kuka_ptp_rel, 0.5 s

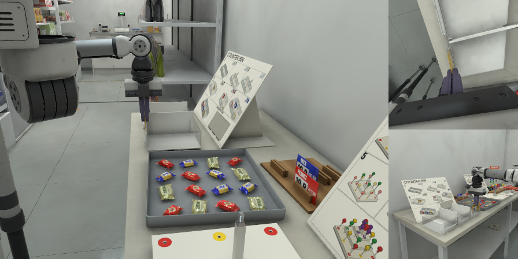R joints -106 95 81 130 81 93 82, 519 235 943, 1 0 -100, 96 -29 1, 1. Torso joints 620. Base. Camera 228 -662 1247, 44 83 -35, 89 -46 2

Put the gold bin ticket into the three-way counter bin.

PTP_REL {A1 -0.05, A2 -0.79, A3 1.68, A4 0.34, A5 1.67, A6 -0.81, A7 -0.07}
GRIP(0.4)
